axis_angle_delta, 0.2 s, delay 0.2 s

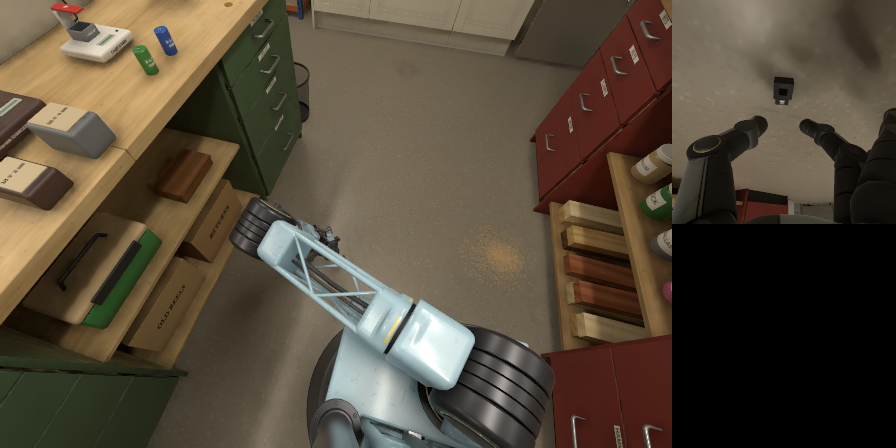R 523 365 99, 28 -27 -92, 70 71 0, 43, tips 0 -35 176, 30 125 157, 0 32 178, -30 125 157. Base. Camera 3 222 1335, 47 13 -87, 28 -96 0

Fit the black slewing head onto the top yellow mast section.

position: 0.0 0.0 -2.9; gripper: 4.3; thumb: 0.0 0.0 0.0; index: 0.0 -0.1 0.0; middle: 0.0 0.0 0.0; ring: 0.0 0.0 0.0
base: 0.0 0.0 0.0
